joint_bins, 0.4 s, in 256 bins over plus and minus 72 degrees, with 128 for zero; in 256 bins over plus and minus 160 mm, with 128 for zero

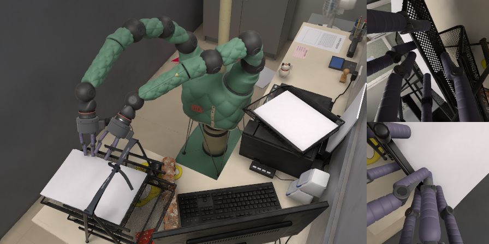R joints 3 38 17 53 -4 44 -106, 780 -213 951, 48 23 -85, 85 11 51, 27. L joints -30 36 61 21 -71 30 164, 767 -157 958, 83 -14 -54, -55 -7 -83, 47. Torso joints 112. Camera 1233 501 1948, -57 -35 -75, -48 88 -4

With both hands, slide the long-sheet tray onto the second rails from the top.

128 128 128 128 128 128 128 130 128 128 128 128 128 128 128 115 128
